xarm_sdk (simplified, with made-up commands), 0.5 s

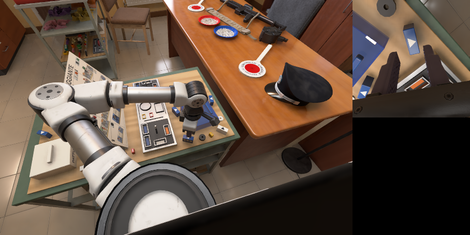R 528 -157 105, -1 0 -100, -86 50 1, 34. Base. Camera 239 -18 669, 54 -15 -83, -26 -97 0
arm.set_servo_cartesian([528.1, -157.4, 105.3, 179.6, -0.4, -120.3])
arm.set_gripper_position(264)
base.move(0.0, 0.0, 0.0)

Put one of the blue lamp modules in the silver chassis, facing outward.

arm.set_servo_cartesian([529.4, -154.5, 78.3, 180.1, -0.1, -119.7])
base.move(0.0, 0.1, 0.0)
